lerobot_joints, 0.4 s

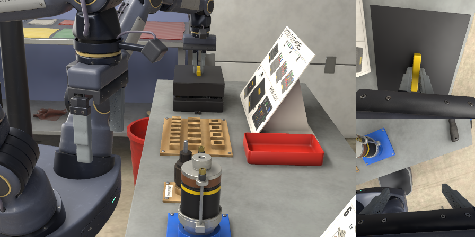R joints -8 -7 -6 88 -21 99 -1, 325 -328 292, 0 0 -100, 0 -100 0, 110. L joints 59 25 -13 58 -1 79 -146, 237 708 117, 0 -1 -100, -97 -24 0, 13. Torso joints 452. Base. Camera 617 -979 596, -24 90 -36, 96 27 2
{"right_j1.pos": -7.8, "right_j2.pos": -7.5, "right_j3.pos": -5.7, "right_j4.pos": 88.4, "right_j5.pos": -21.1, "right_j6.pos": 99.2, "right_j7.pos": -1.2, "right_grip.pos": 100, "left_j1.pos": 59.1, "left_j2.pos": 24.6, "left_j3.pos": -13.2, "left_j4.pos": 57.9, "left_j5.pos": -1.1, "left_j6.pos": 79.4, "left_j7.pos": -146.2, "left_grip.pos": 12, "t1.pos": 451.6, "forward.pos": 0.0, "left.pos": 0.0, "turn_left.pos": 0.0}

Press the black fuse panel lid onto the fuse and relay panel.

{"right_j1.pos": -7.8, "right_j2.pos": -7.5, "right_j3.pos": -5.8, "right_j4.pos": 88.5, "right_j5.pos": -21.1, "right_j6.pos": 99.2, "right_j7.pos": -1.2, "right_grip.pos": 100, "left_j1.pos": 59.1, "left_j2.pos": 24.9, "left_j3.pos": -13.1, "left_j4.pos": 59.1, "left_j5.pos": -1.1, "left_j6.pos": 77.9, "left_j7.pos": -146.1, "left_grip.pos": 0, "t1.pos": 451.6, "forward.pos": 0.0, "left.pos": 0.0, "turn_left.pos": 0.0}
